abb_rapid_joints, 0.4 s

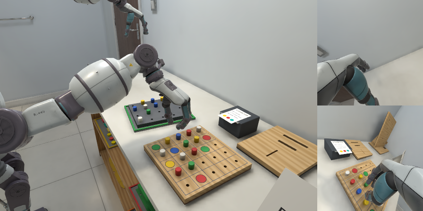R joints 23 33 8 95 -2 -95 64, 609 -630 116, 1 1 -100, 25 -97 -1, 22, tips 22 37 153, 33 79 155, 9 79 155. L joints 102 22 -95 76 59 -65 63, 878 -3 341, 0 0 -100, -100 0 0, 119, tips 22 14 152, 30 -130 154, 6 -130 154. Torso joints 549. Camera 174 -1078 512, 55 69 -47, 77 -64 -3
T_ROB_R: MoveAbsJ [22.8,33.2,7.6,95.1,-2.0,-94.9,64.1], vmax, fine, tool0;
T_ROB_R: g_MoveTo 21.7;
T_ROB_R: Set_thumb [21.5,36.9,153.2];
T_ROB_R: Set_index [33.3,79.2,155.0];
T_ROB_R: Set_middle [8.6,78.8,154.7];
T_ROB_L: MoveAbsJ [101.7,21.8,-95.2,76.4,58.8,-65.4,63.2], vmax, fine, tool0;
T_ROB_L: g_MoveTo 119.0;
T_ROB_L: Set_thumb [21.5,13.5,151.9];
T_ROB_L: Set_index [29.9,-129.7,153.6];
T_ROB_L: Set_middle [5.8,-130.2,154.5];
Set_torso [548.5];

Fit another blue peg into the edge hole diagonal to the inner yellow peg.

T_ROB_R: MoveAbsJ [27.3,28.5,0.3,96.3,-6.0,-98.4,65.8], vmax, fine, tool0;
T_ROB_R: g_MoveTo 22.0;
T_ROB_R: Set_thumb [21.7,37.0,153.2];
T_ROB_R: Set_index [33.7,78.7,154.5];
T_ROB_L: MoveAbsJ [101.8,21.8,-95.2,76.5,58.8,-65.5,63.3], vmax, fine, tool0;
